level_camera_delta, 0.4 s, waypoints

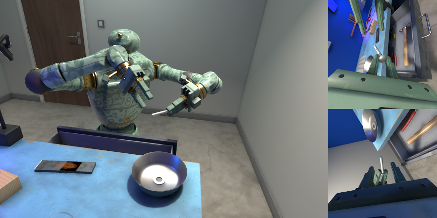R -51 273 628, 60 61 -52, -47 79 39, 47. L 41 310 629, -76 39 -52, 13 88 46, 20. Camera 1313, 2 43 90, 100 -5 0

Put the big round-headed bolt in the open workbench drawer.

R511509500505507488500 L500500500500500500480
